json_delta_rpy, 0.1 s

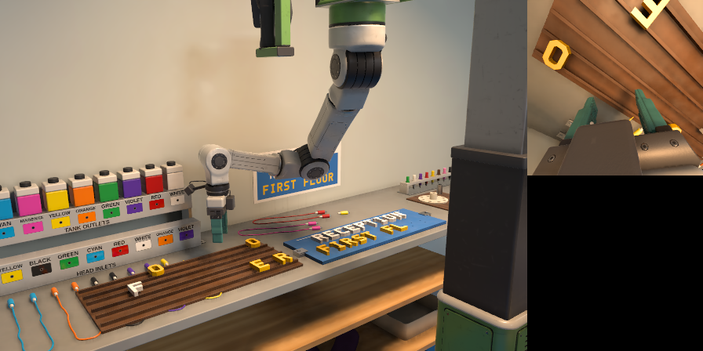R 581 286 936, -1 -1 -100, -77 64 0, 64. Base. Camera -555 872 1406, 81 -53 -23, -55 -83 -2

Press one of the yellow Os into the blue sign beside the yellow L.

{"arm": {"position": {"x": 1.0, "y": 28.1, "z": -0.1}, "rotation": {"roll": -0.1, "pitch": 0.0, "yaw": 6.0}}}
